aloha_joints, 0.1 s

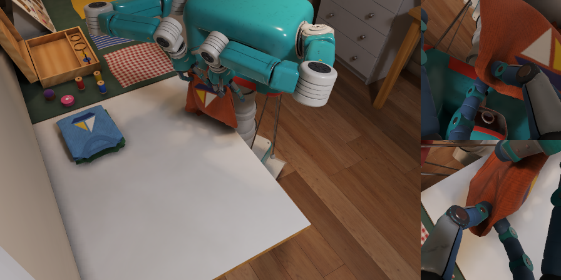R joints 91 43 -61 117 120 -89 108, 281 -62 187, -35 14 -93, 91 -18 -37, 4, tips 0 -7 125, 84 0 118, 0 10 124, -75 0 122. L joints 102 42 -72 114 -54 88 80, 277 66 190, -36 0 -93, 91 -24 -35, 2, tips 0 8 123, 75 0 122, 0 -7 124, -75 0 122. Torso joints 368. Base. Camera 1077 497 982, -55 -34 -76, -53 85 0
[1.773, 0.729, -1.253, 1.997, -0.941, 1.530, 1.390, 0.02, 0.000, 0.008, 0.123, 0.075, 0.000, 0.122, 0.000, -0.007, 0.124, -0.075, 0.000, 0.122, 1.586, 0.742, -1.068, 2.041, 2.096, -1.547, 1.879, 0.03, 0.000, -0.007, 0.125, 0.084, 0.000, 0.118, 0.000, 0.010, 0.124, -0.075, 0.000, 0.122, 0.368, 0.000, 0.000, 0.000]

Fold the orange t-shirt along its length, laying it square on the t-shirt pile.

[1.743, 0.702, -1.282, 1.872, -0.968, 1.581, 1.290, 0.00, 0.000, -0.004, 0.116, 0.075, 0.000, 0.122, 0.000, 0.011, 0.112, -0.075, 0.000, 0.122, 1.558, 0.723, -1.089, 1.918, 2.068, -1.588, 1.759, 0.00, 0.000, 0.007, 0.116, 0.085, 0.000, 0.118, 0.000, -0.009, 0.113, -0.075, 0.000, 0.121, 0.368, 0.000, 0.000, 0.000]
